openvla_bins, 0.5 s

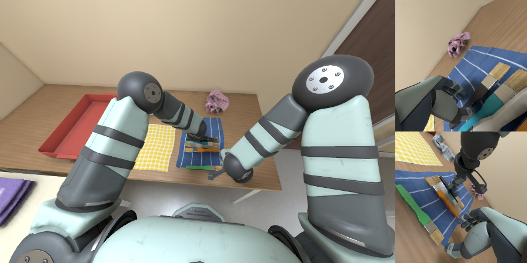R 112 139 588, 0 58 82, -3 -82 58, 45, tips 13 10 104, 18 68 105, 4 68 105, -10 69 102. L 6 28 730, 0 57 82, -2 82 -57, 26, tips 12 -20 104, 18 -59 106, 3 -59 106, -10 -59 102. Base. Head 5 55. Camera 639, 0 -57 -82

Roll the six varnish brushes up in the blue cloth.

128 128 128 128 128 128 144 128 128 128 128 128 128 128 128 128 128 128 128 129 132 133 130 128 128 83 128 128 128 128 128 128 128 128 128 128 128 128 128 128 128 128 128
